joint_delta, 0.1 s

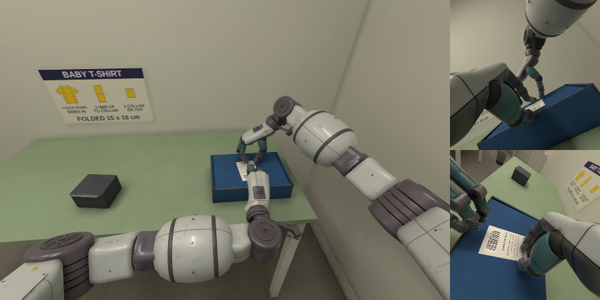R joints 90 30 -48 65 87 -81 -57, 879 -178 874, 0 0 -100, 19 98 0, 18, tips 22 40 152, 30 78 153, 6 79 154. L joints 84 17 -90 106 144 87 -89, 737 -160 885, 81 -5 -59, -59 1 -81, 22, tips 24 -34 154, 30 -77 155, 6 -77 155. Torso joints 413. Base. Head -5 35. Camera 232 -7 1382, 82 -7 -57, -9 -100 0

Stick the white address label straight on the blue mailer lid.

R500500500498500500498502t499495502i500503502m500502501 L500499500498500499500516t502517502i500501500 B500500500
